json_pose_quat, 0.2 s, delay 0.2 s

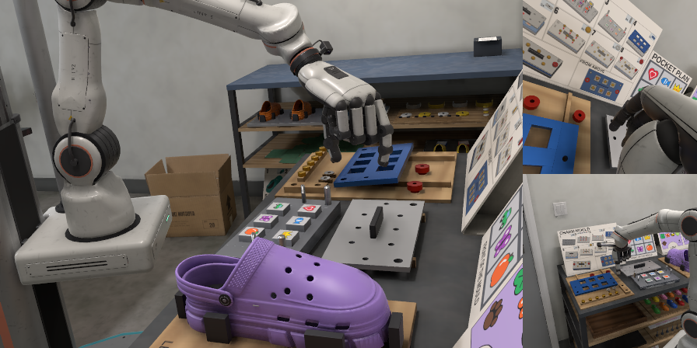R 635 -146 893, 5 -5 -100, 71 -70 7, 59, tips 21 11 176, 21 122 178, 9 62 105, -14 57 94, -30 56 84. Base. Camera 482 -1199 1224, -3 95 -31, 99 0 -11
{"arm": {"position": [0.635, -0.146, 0.893], "rotation": [0.034, 0.922, 0.385, 0.013], "gripper": 0.059, "thumb": [0.021, 0.011, 0.176], "index": [0.021, 0.122, 0.178], "middle": [0.009, 0.062, 0.105], "ring": [-0.014, 0.057, 0.094], "little": [-0.030, 0.056, 0.084]}, "base": [0.000, 0.000, 0.000]}

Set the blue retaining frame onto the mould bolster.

{"arm": {"position": [0.691, -0.056, 0.892], "rotation": [0.037, 0.861, 0.507, 0.021], "thumb": [0.022, 0.011, 0.176], "index": [0.022, 0.121, 0.178], "ring": [-0.014, 0.057, 0.093]}}
